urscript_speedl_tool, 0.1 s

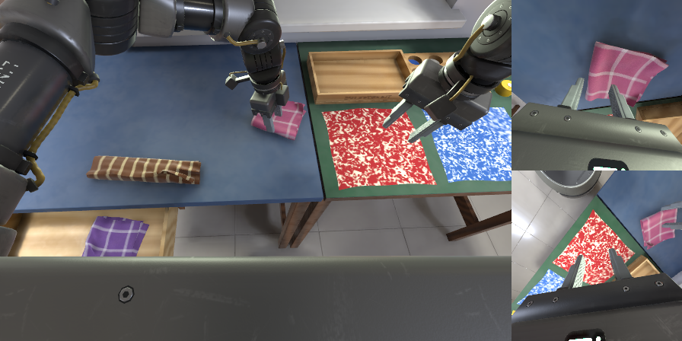R 280 385 297, -14 99 8, -84 -16 52, 44. L 51 533 438, 19 98 -3, 39 -5 92, 47. Base. Head 0 62. Camera 1357, 0 88 47, 100 0 0

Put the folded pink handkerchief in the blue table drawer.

speedl(in_tool([0.000, 0.000, 0.000, 0.00, 0.00, 0.00]), a=5) # right
rq_move(153) # right
speedl(in_tool([0.009, -0.006, 0.030, 0.00, 0.00, 0.00]), a=5) # left
rq_move(146) # left
set_base([0.000, 0.000, 0.00])
set_head([0.00, 0.00])
